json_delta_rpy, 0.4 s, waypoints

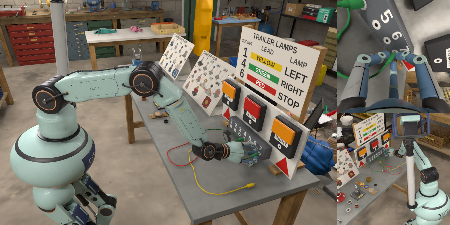R 778 -16 874, 89 31 -32, 43 -77 47, 17, tips 0 -19 146, 11 6 144, -16 9 147. Base. Camera 429 -835 1545, -2 87 -50, 100 2 1

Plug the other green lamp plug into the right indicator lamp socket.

{"arm": {"position": {"x": -2.7, "y": -0.2, "z": -4.2}, "rotation": {"roll": 2.1, "pitch": -7.3, "yaw": 0.7}, "grip": 0.15, "thumb": {"thumb_x": 0.0, "thumb_y": -0.2, "thumb_z": 0.0}, "index": {"index_x": 5.1, "index_y": 3.1, "index_z": 2.2}, "middle": {"middle_x": -0.4, "middle_y": 0.2, "middle_z": 0.0}}, "base": {"forward": -0.1, "left": 0.0, "turn_left": 0.0}}
